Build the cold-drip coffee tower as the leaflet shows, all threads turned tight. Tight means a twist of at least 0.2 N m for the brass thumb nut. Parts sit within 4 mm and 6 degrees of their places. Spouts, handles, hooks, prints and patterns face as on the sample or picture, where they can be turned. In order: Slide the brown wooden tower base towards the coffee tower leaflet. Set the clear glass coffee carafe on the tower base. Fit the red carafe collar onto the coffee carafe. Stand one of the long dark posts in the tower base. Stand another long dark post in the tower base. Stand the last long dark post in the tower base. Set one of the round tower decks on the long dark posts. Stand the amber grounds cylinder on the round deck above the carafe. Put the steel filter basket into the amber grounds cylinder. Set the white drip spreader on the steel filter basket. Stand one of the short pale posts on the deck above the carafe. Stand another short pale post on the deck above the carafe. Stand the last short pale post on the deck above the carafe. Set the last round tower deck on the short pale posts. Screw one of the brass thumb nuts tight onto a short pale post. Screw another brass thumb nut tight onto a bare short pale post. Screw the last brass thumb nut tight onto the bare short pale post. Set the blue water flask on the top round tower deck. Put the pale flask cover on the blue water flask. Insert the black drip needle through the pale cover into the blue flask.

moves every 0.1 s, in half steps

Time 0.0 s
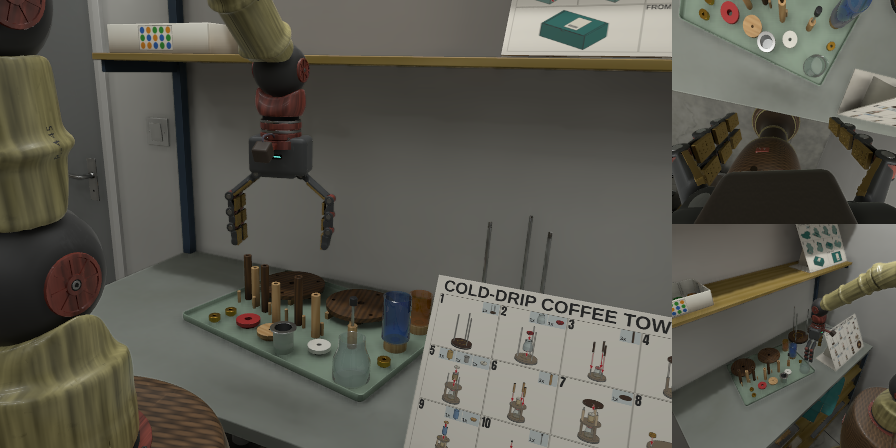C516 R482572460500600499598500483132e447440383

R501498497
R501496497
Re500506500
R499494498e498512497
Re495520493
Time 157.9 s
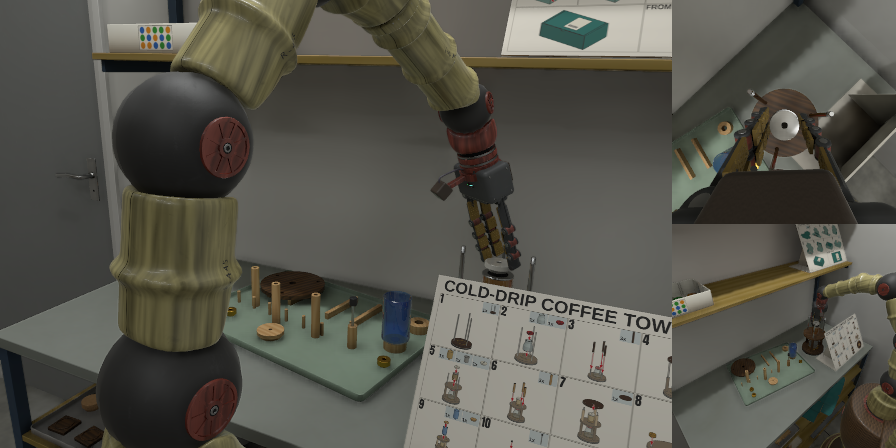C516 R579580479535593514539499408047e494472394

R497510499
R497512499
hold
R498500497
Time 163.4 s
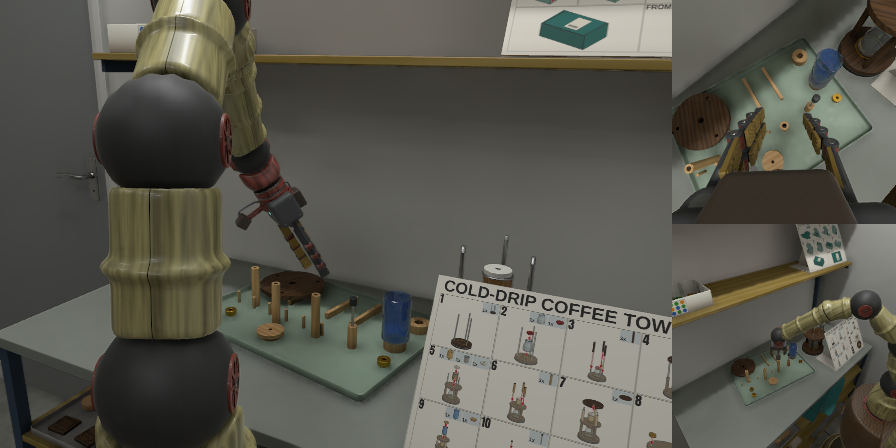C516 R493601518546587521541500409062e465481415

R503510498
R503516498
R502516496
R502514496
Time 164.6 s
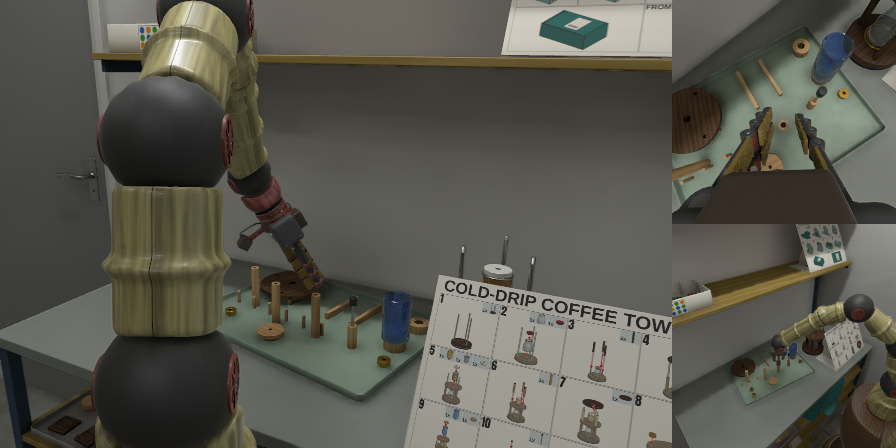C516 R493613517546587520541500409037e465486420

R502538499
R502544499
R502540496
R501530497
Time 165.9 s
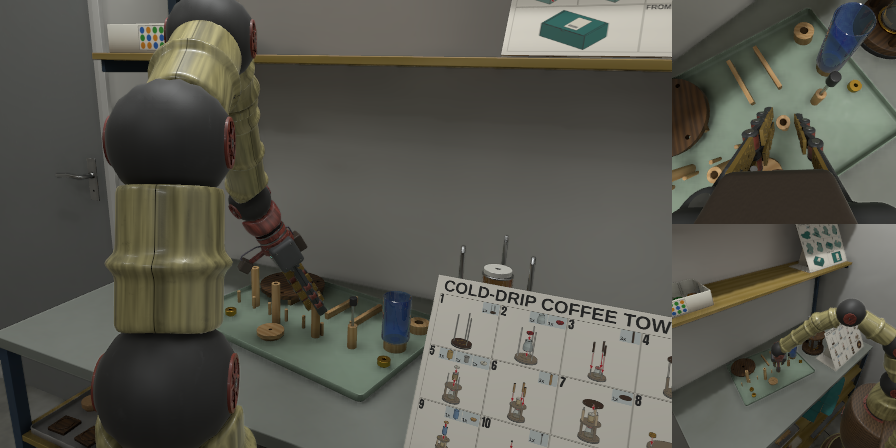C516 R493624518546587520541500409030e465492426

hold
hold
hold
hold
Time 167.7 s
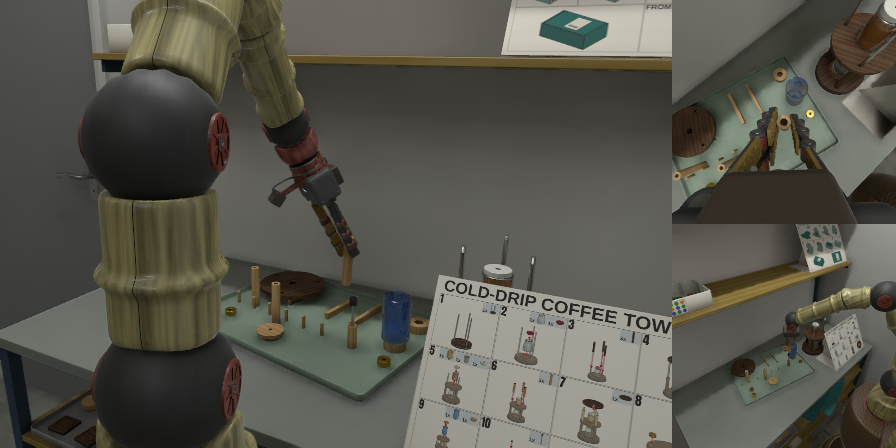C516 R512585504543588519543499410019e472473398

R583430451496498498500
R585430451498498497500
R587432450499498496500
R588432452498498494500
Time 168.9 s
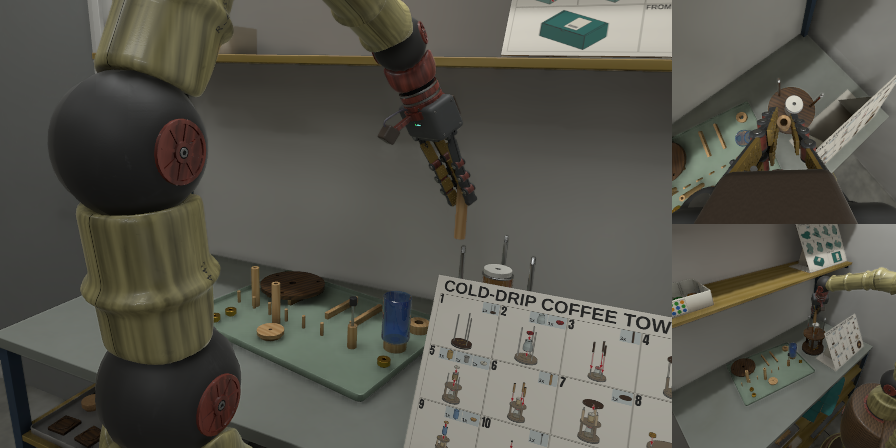C516 R559552479546587519546495411019e477465377

hold
hold
hold
hold
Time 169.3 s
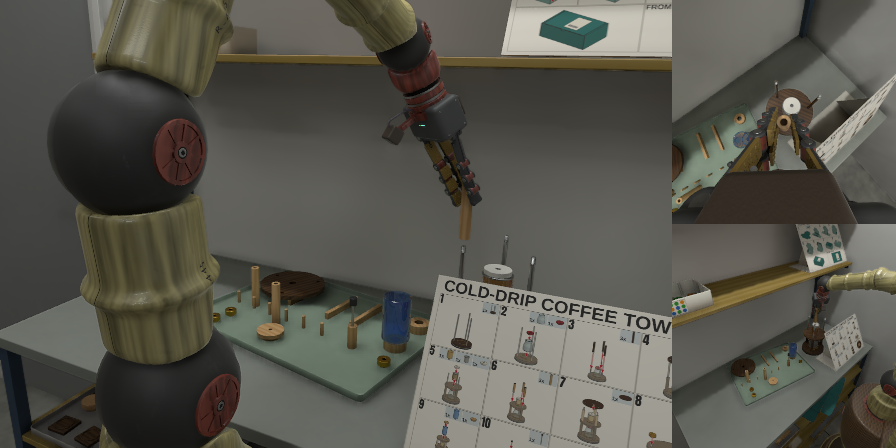C516 R560552478547586519545495411019e477465377

hold
hold
hold
R496496498
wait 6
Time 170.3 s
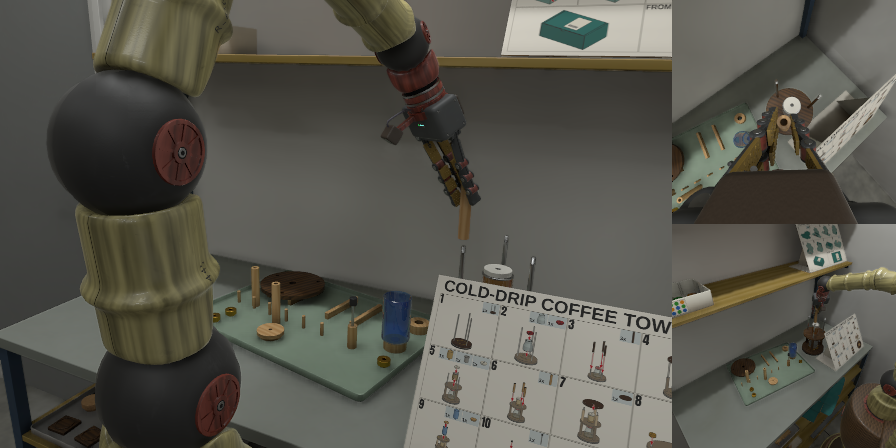C516 R560552478547586519545495411019e477465377

R501502497
R501506497
R501508497
R499506498
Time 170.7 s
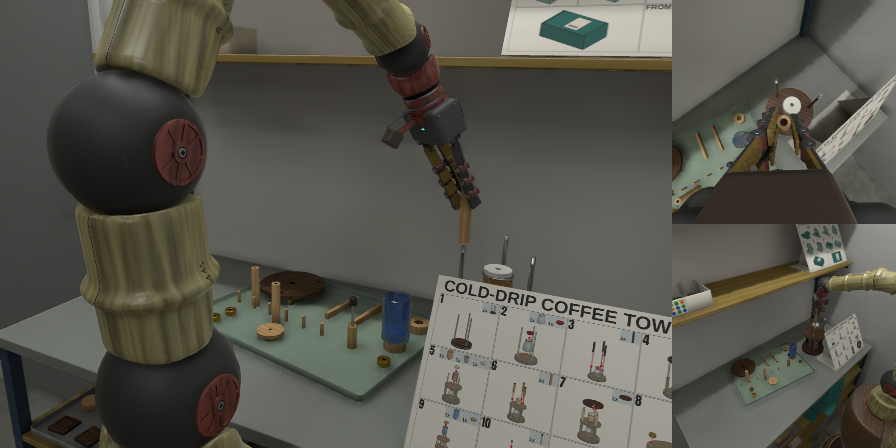C516 R560554478547586519545495411019e477465377

R499508498
R499508498
R499508498
R498508497
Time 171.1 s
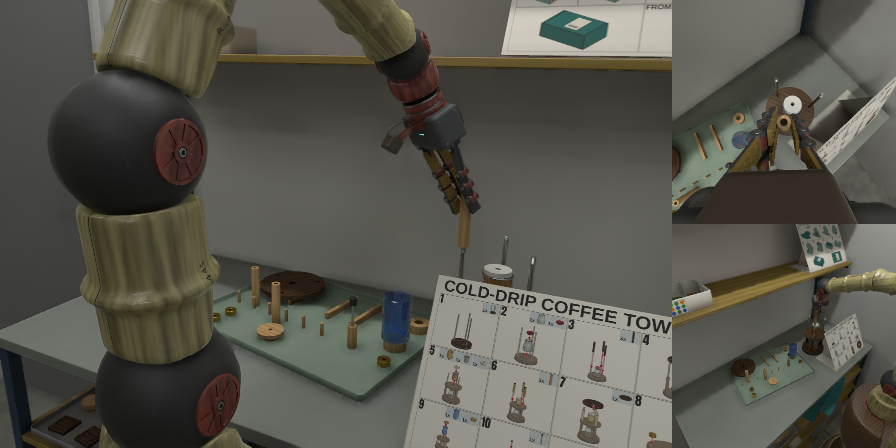C516 R560556478547586519545495411019e477465378

hold
hold
hold
R499500498
R498504501
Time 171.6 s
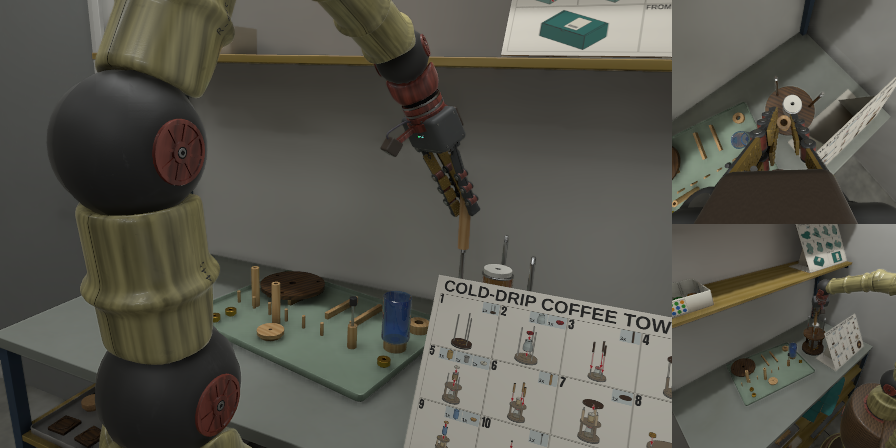C516 R560557478547586519545495411019e477465378

R498510501
R499514498
R501518494504500502500
R503520491508500504500
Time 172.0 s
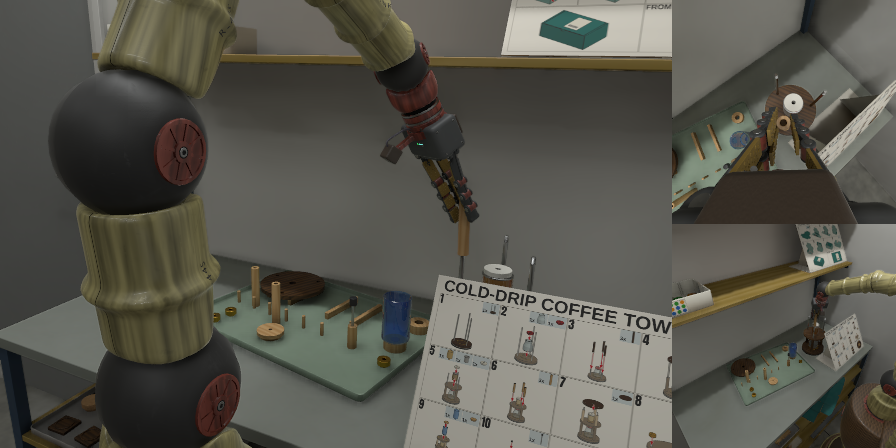C516 R560560478546587519545495411019e478466378

R503526491
R503536493504500502500
R501558497
R500572500
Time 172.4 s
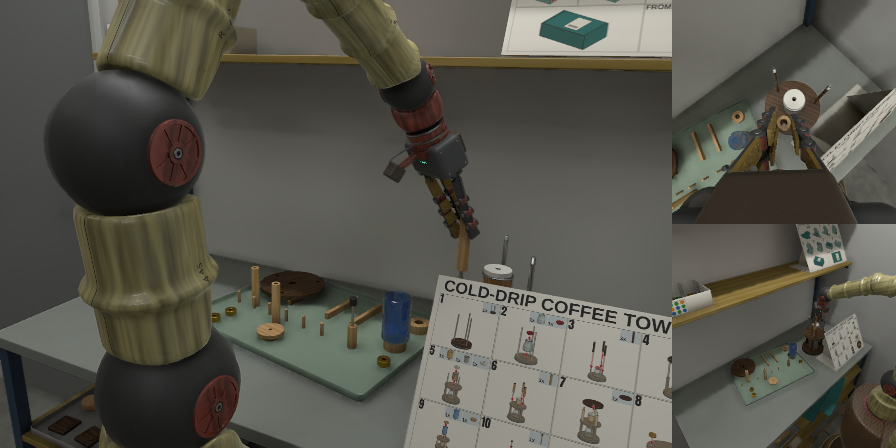C516 R561569477544587522545499411019e479467379

R500574500
R499566498
R498550497
R498534497
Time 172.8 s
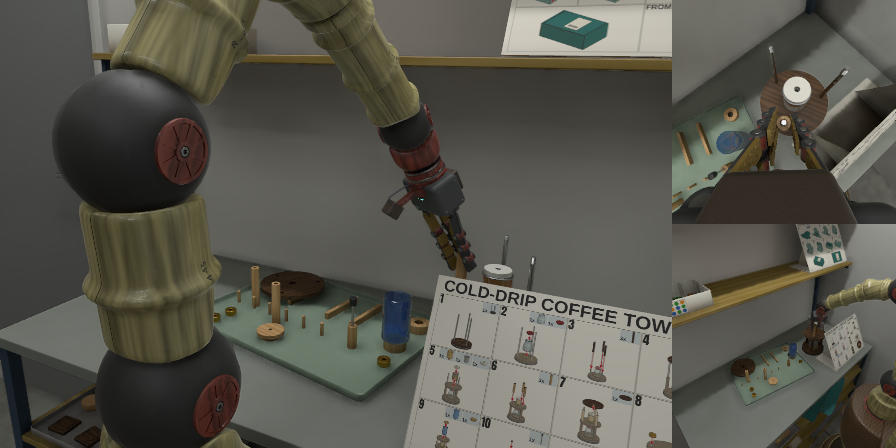C516 R561583478544587522545499411019e482470384

R499520498
R499512498
hold
hold
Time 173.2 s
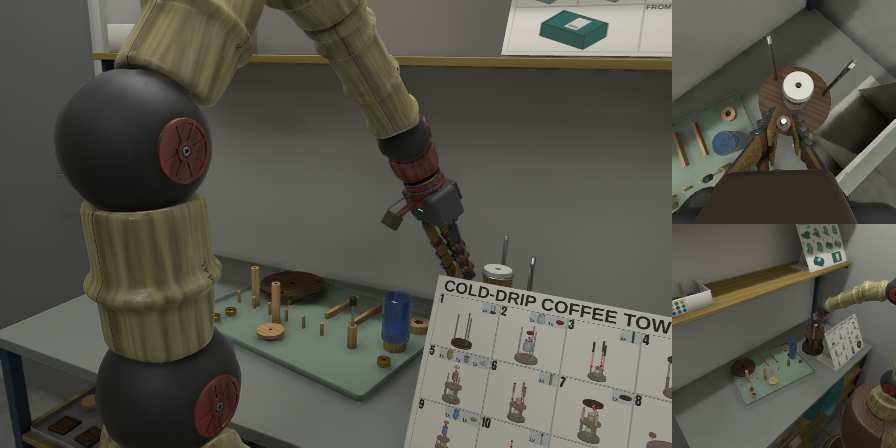C516 R561587478545587522546499411019e483470386

R499498498500500500512
hold
hold
hold
hold
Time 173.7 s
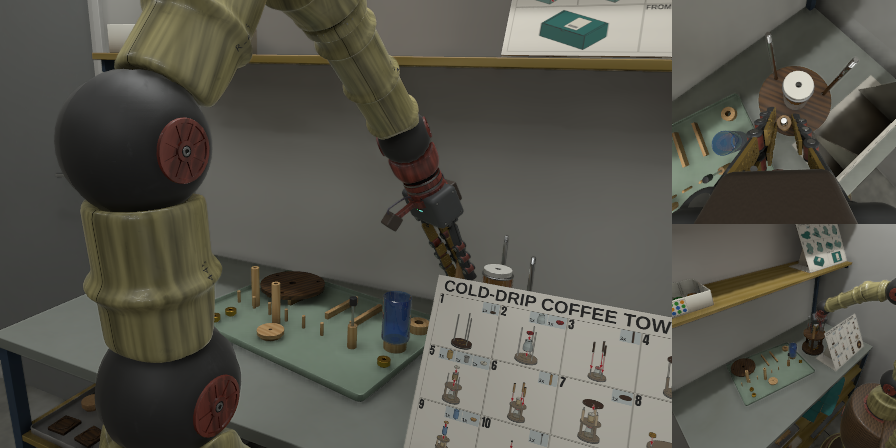C516 R561587478544587522546499411029e483470386

R499496496
hold
hold
hold
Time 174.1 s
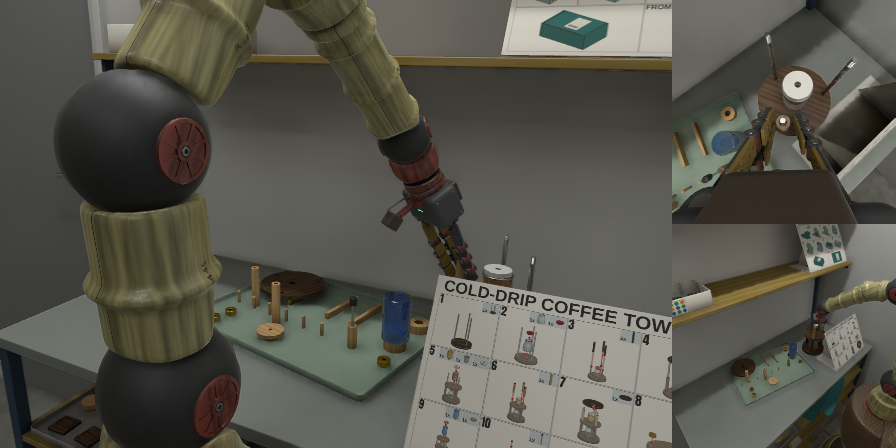C516 R561587477544587522546499411031e483470386

R492486496500500500505
R482472491
R470456484
R465450480
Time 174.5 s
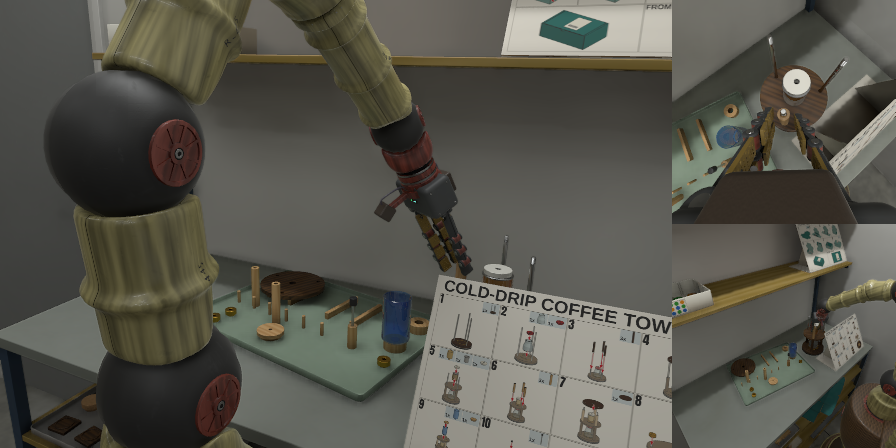C516 R557581475545587522546499411035e480469382

R469454483
R474468491
R466488507
R451500521
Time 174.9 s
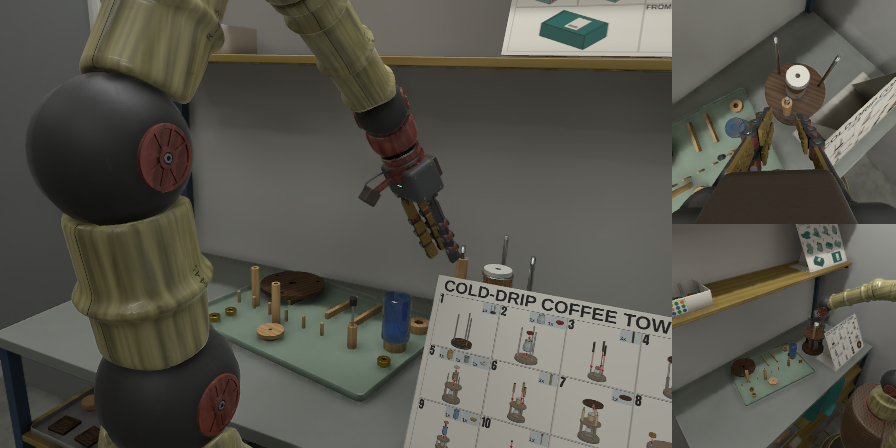C516 R550576475545587522546499411036e476467377

R431514538500496500500
R416524548500494500500
R409528555500492500500
R410528559500492500500
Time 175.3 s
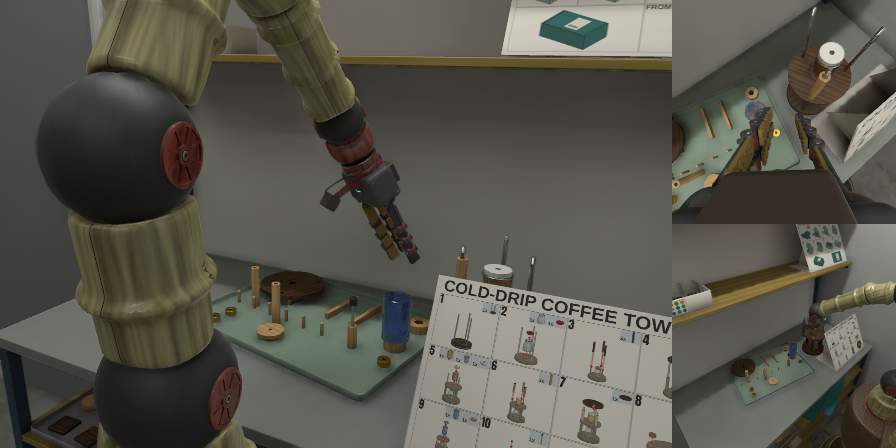C516 R533581486544586523549498413036e474468381

R411528561501490502500
R411528561503490501500
R411524561503490501500
R409522562501490502500
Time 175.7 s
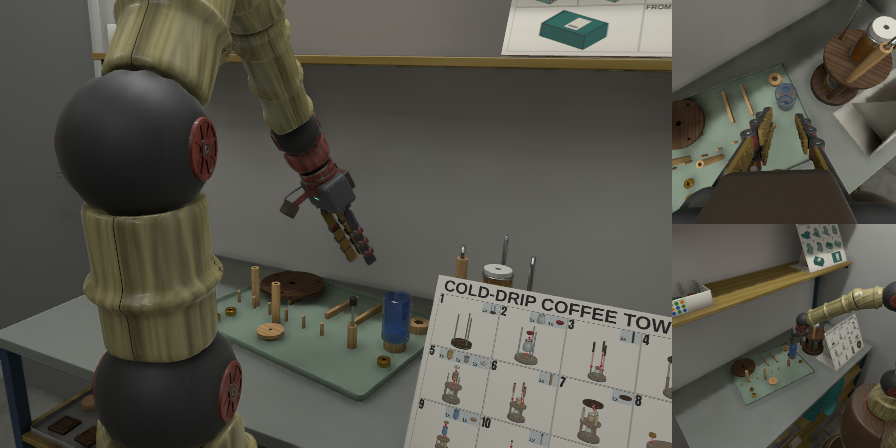C516 R514588499543586526555498416036e472471390

R410520564502490503500
R413522564502492503500
R415524563501492502500
R415528563501490502500
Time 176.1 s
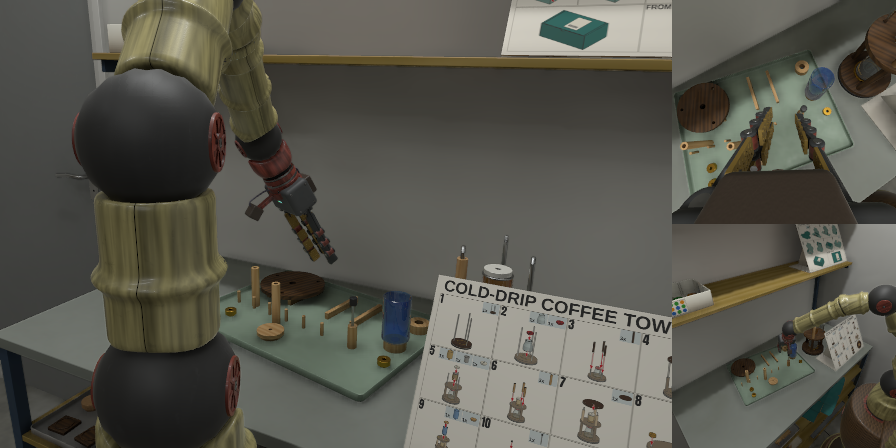C516 R495593513541586529559499419036e468476401

R415532563501490502500
R417536559501490502500
R424538555501490502500
R430538550502492503500
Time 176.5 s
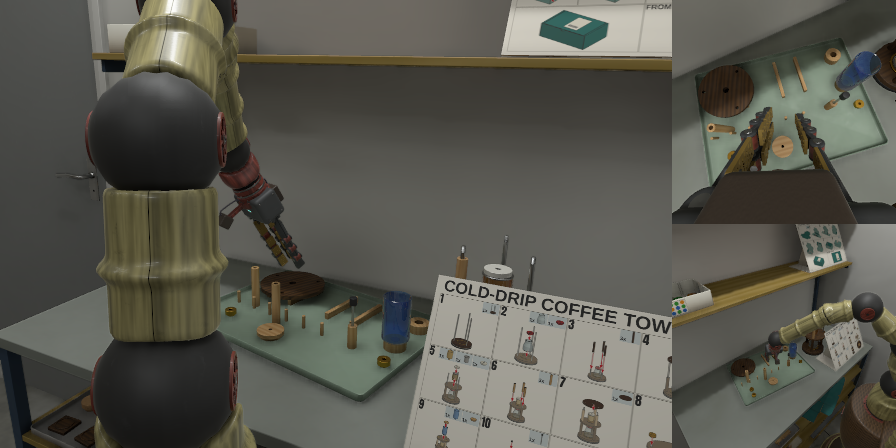C516 R478601525539587531564499423036e462482413

R445534540
R459530528
R475522517
R488514508
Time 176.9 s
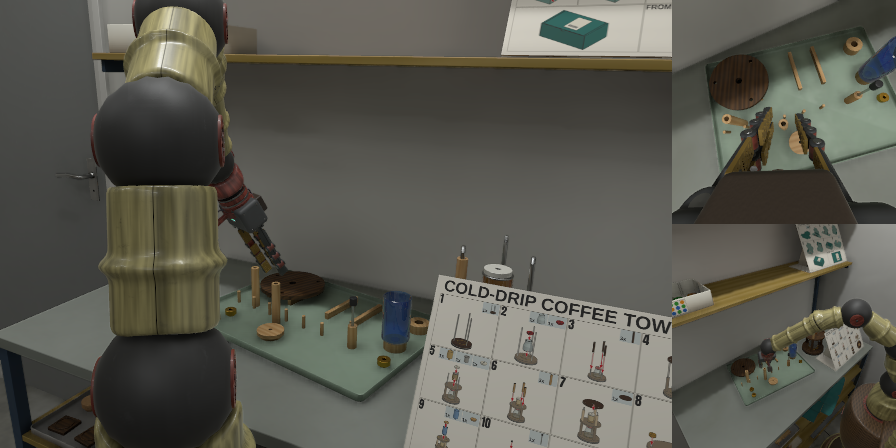C516 R469608531538587532565499424036e457488421

hold
hold
hold
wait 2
R503498498
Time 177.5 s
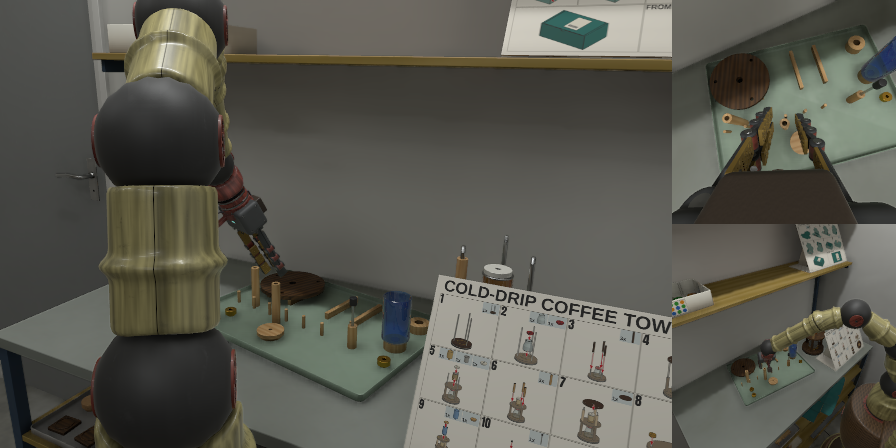C516 R469608531538587532565500424036e457488422

hold
R503496498
hold
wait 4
R503510498
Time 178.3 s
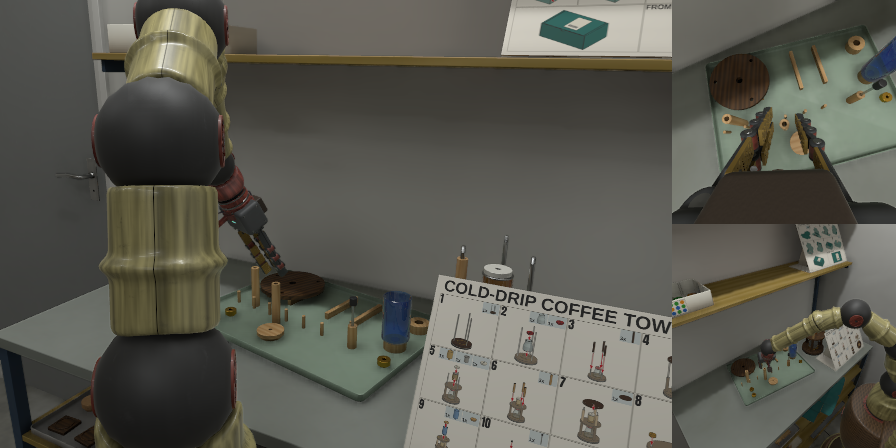C516 R470609531538587533565500424036e457488422

R506524498
R506540498
R503544501
R502546499
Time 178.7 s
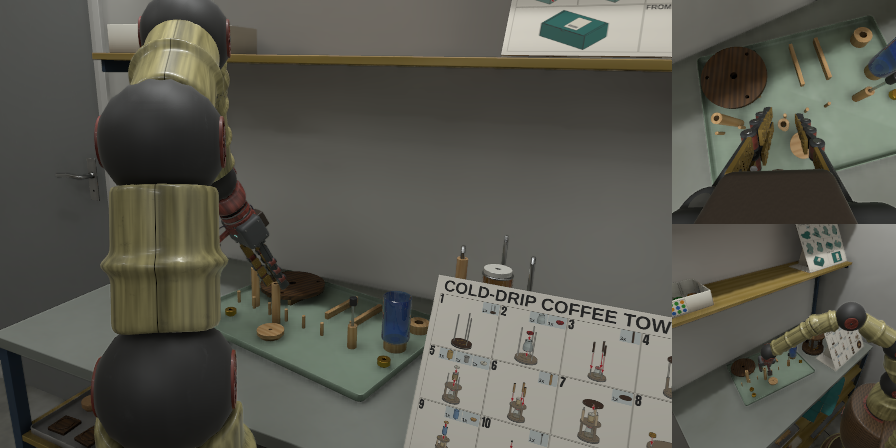C516 R470617532538587532565500424036e457492425

R501544497502498499500
R502534496
R502522496
hold
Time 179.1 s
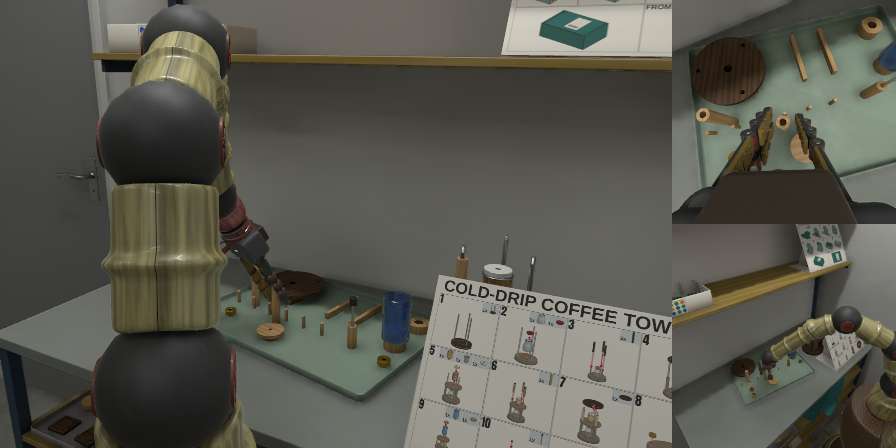C516 R470625531538586533566500425036e457496428

R501500497
hold
hold
R502496499500500500474
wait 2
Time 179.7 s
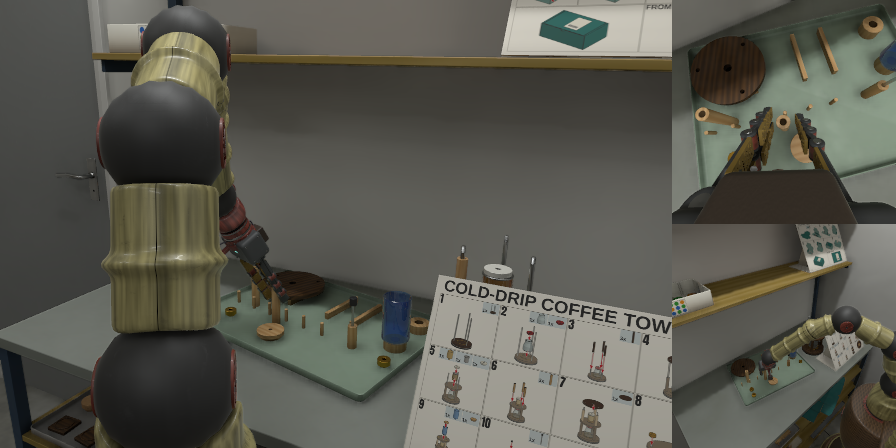C516 R470625532538586533566500425036e457496428

hold
hold
hold
hold
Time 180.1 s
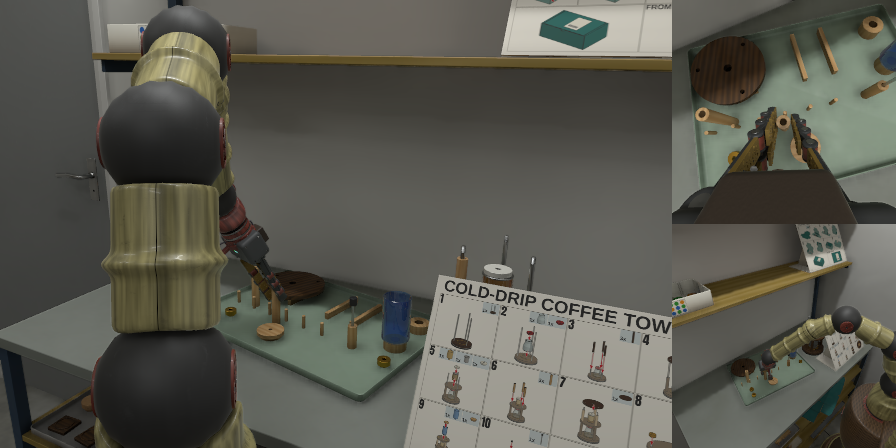C516 R470625532538586533566500425019e457496428

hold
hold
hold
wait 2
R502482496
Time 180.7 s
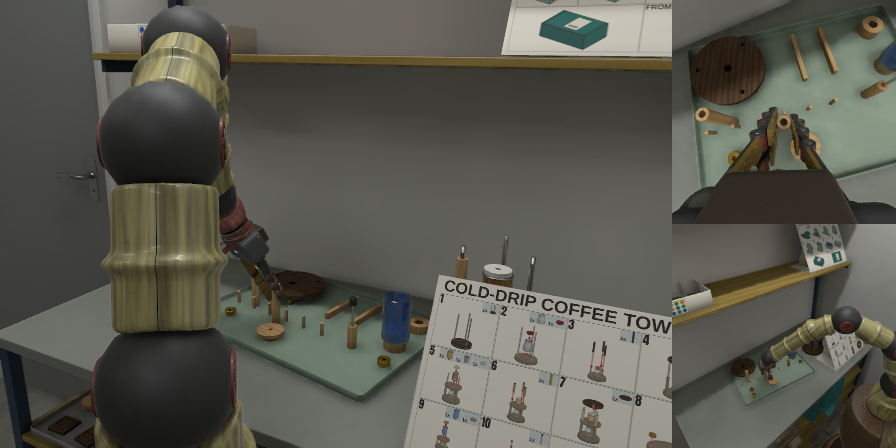C516 R470624531538586533566500425019e457496428

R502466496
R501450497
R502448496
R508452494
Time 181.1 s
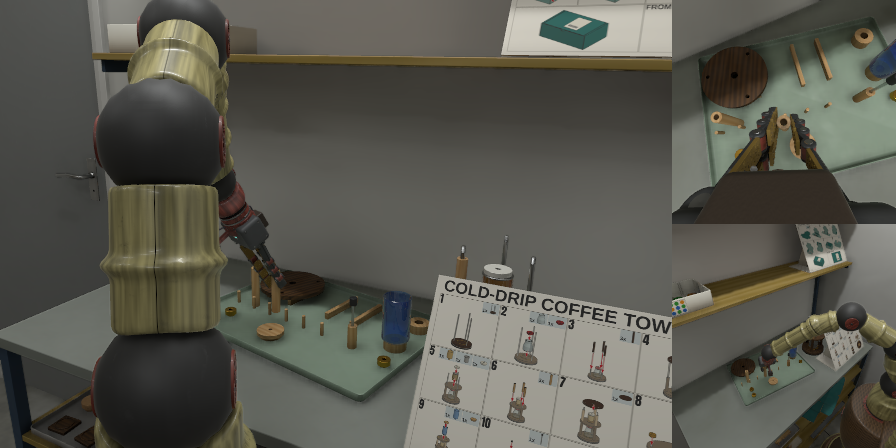C516 R470615531538586533566500425020e457492425

R518458490
R541458482
R566450472
R584444464
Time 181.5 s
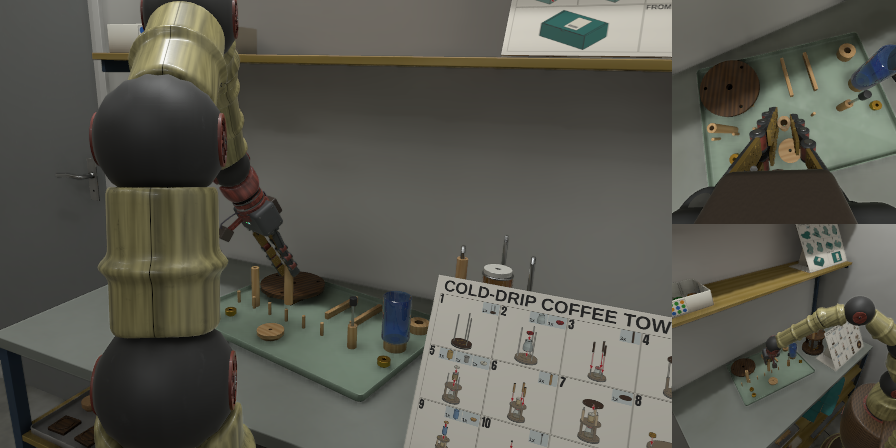C516 R480606528538586533566500425019e461486419

R592440461
R595442459499502498500
R595444459
R595444462498502497500
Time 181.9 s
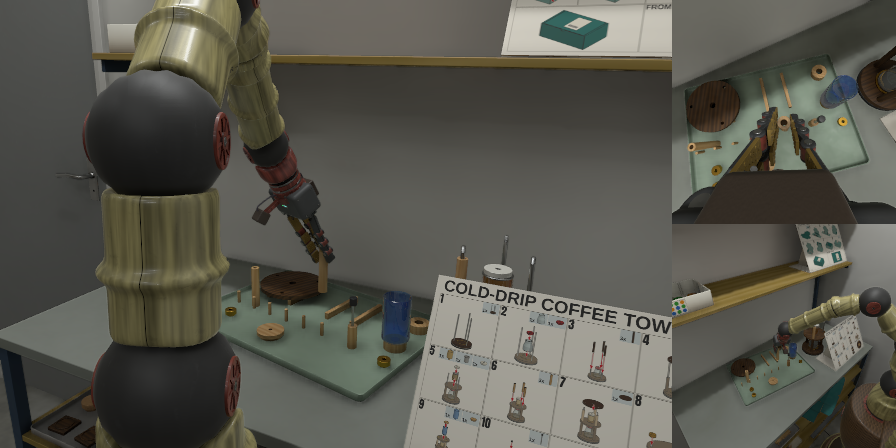C516 R500595520538586533566500425019e469479408

R596444463
R595444462
R597444460499500498500
R597444460
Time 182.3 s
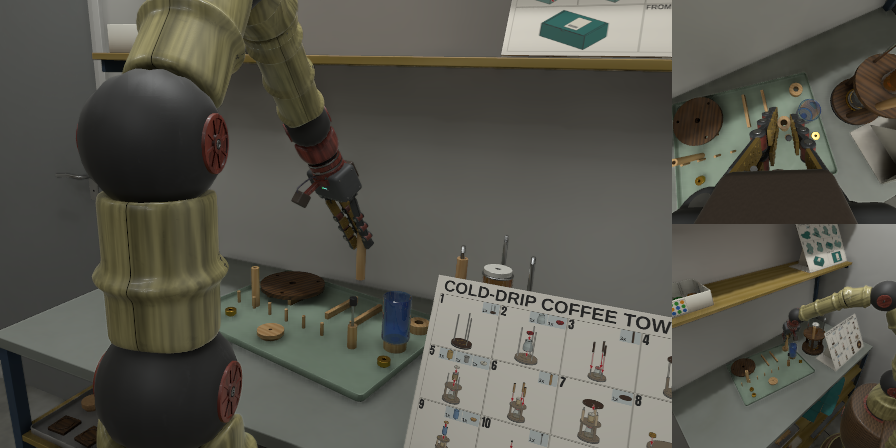C516 R520584512539586532566499425019e474474399

R596442463498500497500
R594444460
R594444457
R594446453499502498500
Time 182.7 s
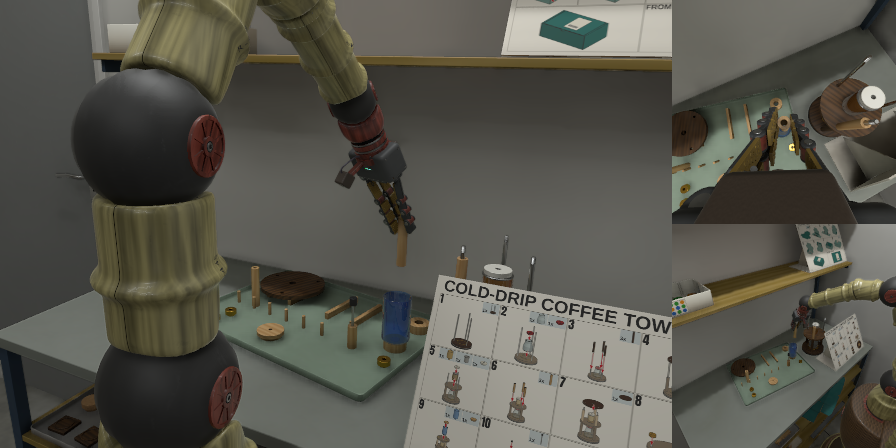C516 R539573504539586532566498425019e478470392

R591448449
R588450444
R587452440
R583454433498500497500
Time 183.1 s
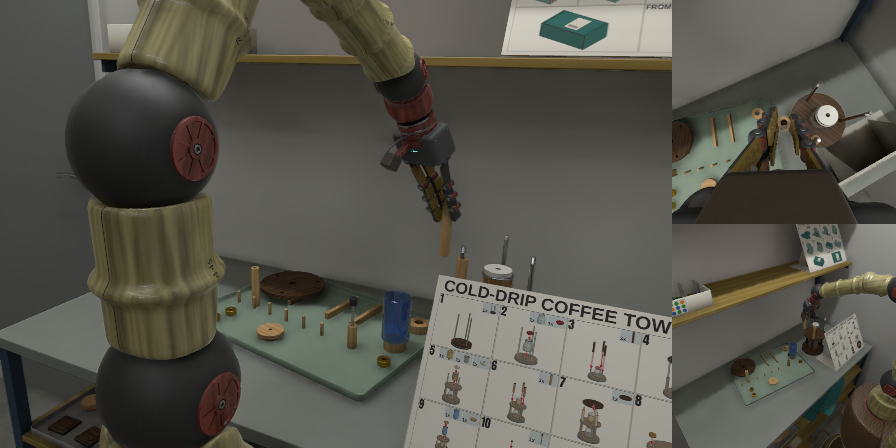C516 R558563493540586531565497424019e481468385

R581456430
R580456429
R580460426497502499500
R574464427
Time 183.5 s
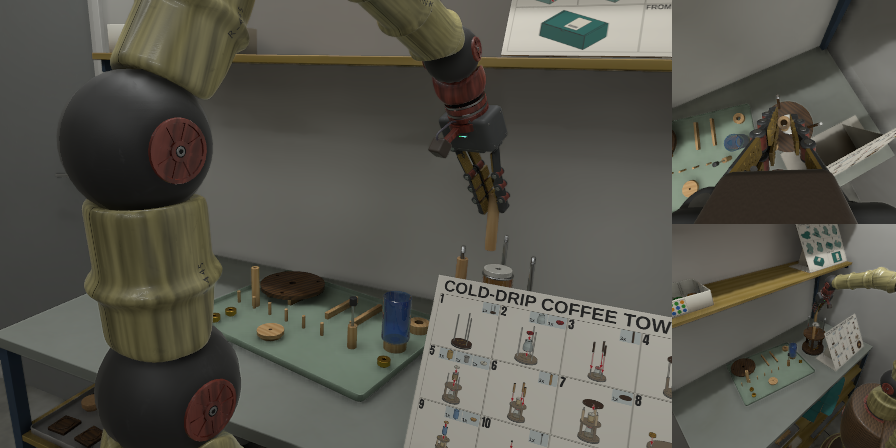C516 R575555478540587530565496424019e482466379

R566470430
R556478440
R542484452
R526494467
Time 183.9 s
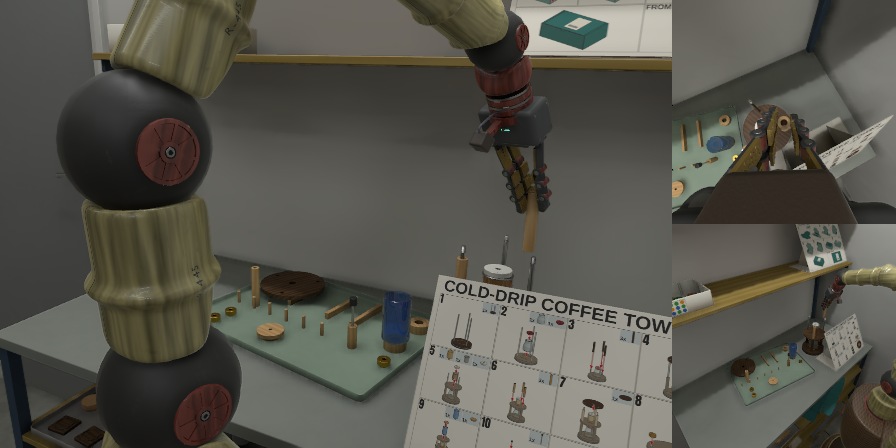C516 R587552467540587530565496424019e484465376

R514500481
R503500491
R499498496499500498500
hold
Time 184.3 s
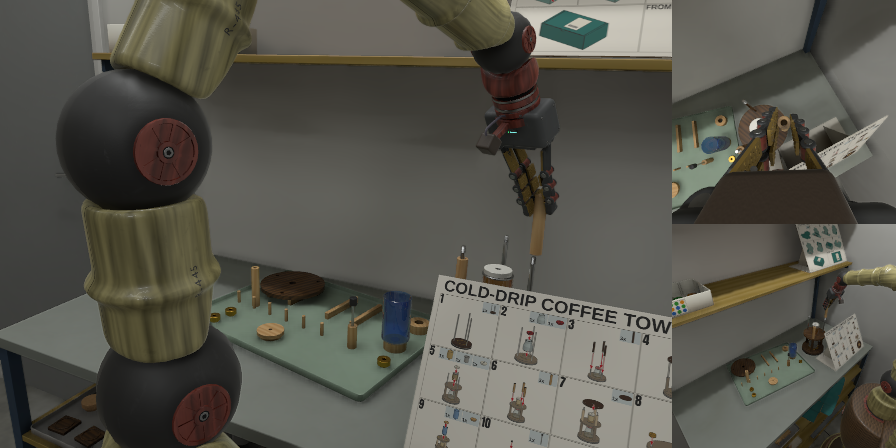C516 R588552465541587529565495424019e484465376

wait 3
R494494499
R493494497
R493496497
hold
